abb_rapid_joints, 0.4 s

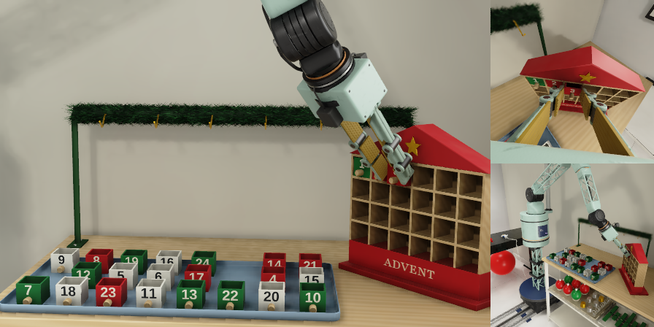R joints 7 56 97 98 30 41, 1011 52 228, 51 44 -74, 66 -75 0, 44. Torso joints 341. Base. Camera 796 -1362 448, -4 99 -15, 100 4 1
MoveAbsJ [6.9,55.7,97.4,97.8,30.2,41.5], vmax, fine, tool0;
g_MoveTo 43.7;
Set_torso [341.4];
Set_base [0.0,0.0,0.0];

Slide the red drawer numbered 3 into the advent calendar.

MoveAbsJ [7.1,55.6,97.8,97.8,30.5,41.0], vmax, fine, tool0;
g_MoveTo 54.1;
Set_base [0.0,-0.2,0.0];
